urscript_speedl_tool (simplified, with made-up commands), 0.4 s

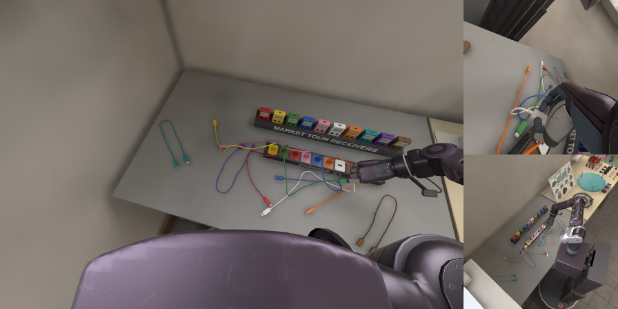R 388 567 198, -8 98 20, -99 -5 -16, 6, tips 14 25 91, 15 50 92, 5 37 53, -9 36 47, -18 35 43. Base. Head 0 63. Camera 1432, 0 89 45, 100 0 0

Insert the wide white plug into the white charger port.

speedl(in_tool([-0.132, -0.053, 0.041, 0.19, -0.13, 0.83]), a=5)
rq_move(255)
set_thumb([0.000, 0.000, 0.000])
set_index([0.000, 0.000, 0.000])
set_middle([0.000, 0.000, 0.000])
set_ring([0.000, 0.000, 0.000])
set_little([0.000, 0.000, 0.000])
set_base([0.000, 0.000, 0.000])
set_head([0.00, 0.00])
